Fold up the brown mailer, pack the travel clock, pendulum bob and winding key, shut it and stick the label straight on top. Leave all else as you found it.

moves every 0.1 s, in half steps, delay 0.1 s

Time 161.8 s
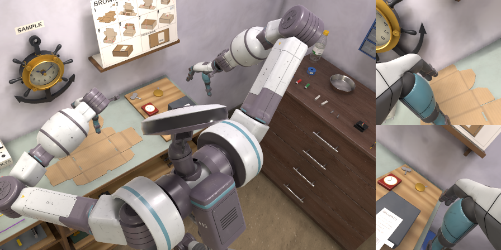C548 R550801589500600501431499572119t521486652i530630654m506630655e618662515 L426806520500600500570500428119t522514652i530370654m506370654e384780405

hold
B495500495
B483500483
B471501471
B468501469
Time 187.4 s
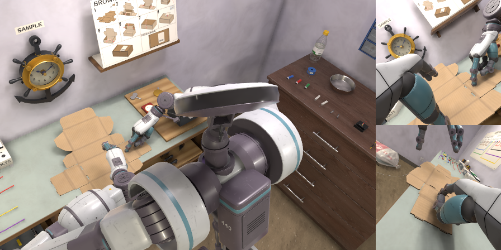C548 R481844524482597486420477444000t545595617i540638649m507550580e616770528 L460816472477587544540550423119t521514652i530370654m506370655e407773339

R498524498i501495502
Ri501494502
Ri500493503
R498520494i500492503
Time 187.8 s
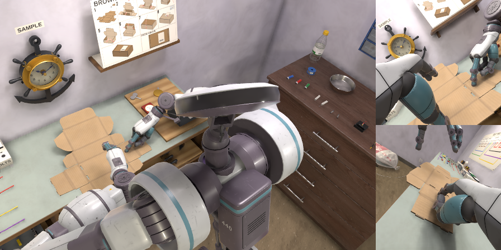C548 R481844525480597485421475444000t545595617i541639648m507550580e616771528 L460816472477587544540550423119t521514652i530370654m506370655e407774339

Ri500492504
Ri500491504 L500502504502500500500
R500524496 L513514511510500505500
R500528496 L529530520517502509500
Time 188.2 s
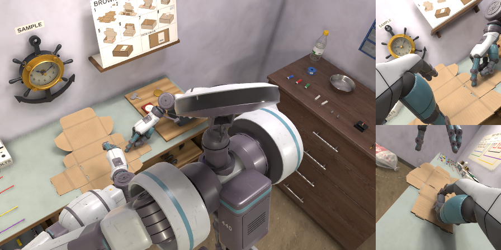C548 R481844524480597484421474445000t545595617i541639649m507550580e616771527 L460816472477586546540551424119t521514652i530370654m506370655e407774339

R500528494i499491503 L534554524525502514500e539560513
R498528494 L530568526527502514500
R498528494i499489504 L512570525521502511500
R498528494i499488505 L493558522516502507500
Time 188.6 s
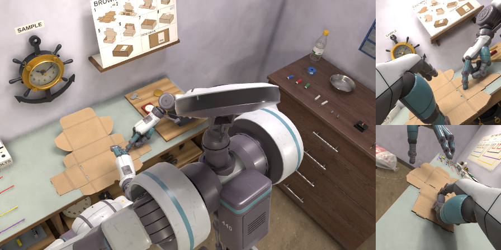C548 R481845524479596483421473445000t545595617i541640648m507550580e616772527 L467827477470575560533567433119t521514652i530370654m506370655e415785341

Ri499487505 L481522519508500505500
R498528494i499486505 L481482519e489492513
Ri499486505 L483458521498500498500e481480517
R498530494i499485505 L480452527496500498500e479478519
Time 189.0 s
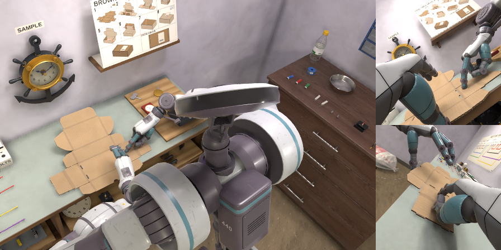C548 R481845524478596483421473445000t545595617i540640648m507550580e616772527 L464829481468571563531571437119t521518650i530370654m506370655e417788342

Ri499484505 L474454536488500493500t500494502e476474528
L467462548481500489500t501490504e471472542
R502532496i500483505 L460472558477500488500t502488505e469468552
Ri500483506 L458484563475500488500t503485505e470466558
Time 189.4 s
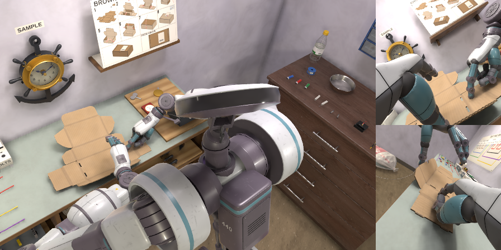C548 R481845524478596483421473445000t545595617i539639648m507550580e616773527 L460821488473579555535562430119t519522648i530370654m506370655e412783348

R502532498 L458496563477500486500t503486505e474470558
Ri500482506 L458506559479500487500t503489504e480474555
Ri499480507 L463516552481500489500e485480547
Ri499479507 L469514544484500493500e491484542
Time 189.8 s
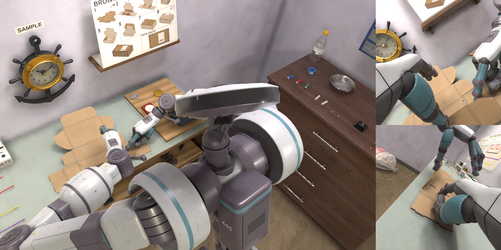C548 R481845524478596483421472445000t545595617i540640648m507550580e616773527 L452821499480589541540545420119t521513652i530370654m506370655e407777360

Ri499478507 L485494521490500495500e493486522
R502532496i499478507 L500468498496500498500t501493502e490482503
Ri499477507 L497448482494500496500t500495501e482470495
Ri499476507 L481438479488498493500t500498501e472454494
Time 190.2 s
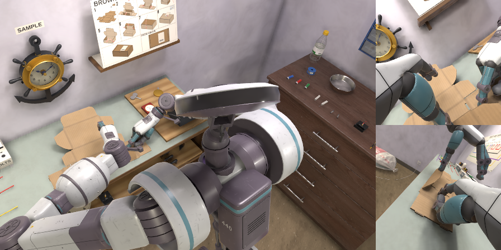C548 R481845524478596483421472445000t545595617i540639648m507550580e616773527 L450818501483592535541539417118t523509654i530370654m506370655e405773365

Ri499476507 L445436486479496489500t499503499e464432498
Ri499476507 L412438498469496484500t499506498e460416503
Ri499475507 L394442503461494477500t499505498e461408511
L394448503458492473500t499504499e468416522
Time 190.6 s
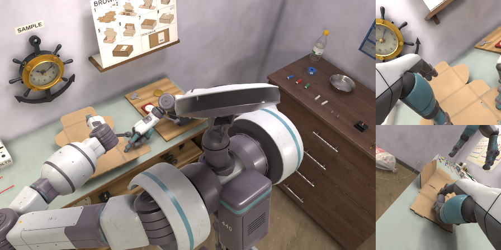C548 R481845524478596483421472446000t545595617i541638649m507550580e616773527 L437805498490598518546520413119t522511653i530370654m506370655e398760364

Ri498475507 L400456503456490471500e478430535
Ri498475507 L408466504454488471500e485444547
Ri498474507 L414470502454488471500
L418472501456490471500
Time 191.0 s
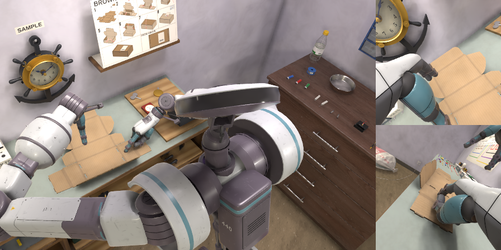C548 R481845524478596483421472446000t545595617i540638649m507550580e616773527 L418797497511598485553482417119t521514652i530370654m506370655e393745371

L432478498462492475500
Ri498473506 L450484497471492482500
L472492498485496491500
L490498501
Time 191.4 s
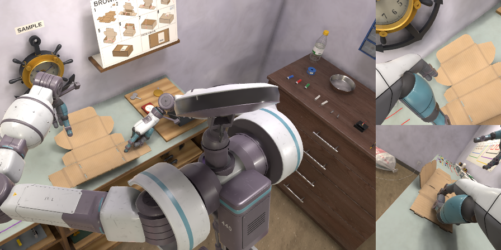C548 R480845524478596482421472446000t545595617i540637649m507550580e616773527 L406792495528589463552454428119t521514652i530370654m506370655e393739381

hold
Ri498474507 L498502504
Ri498473507
Ri498474507
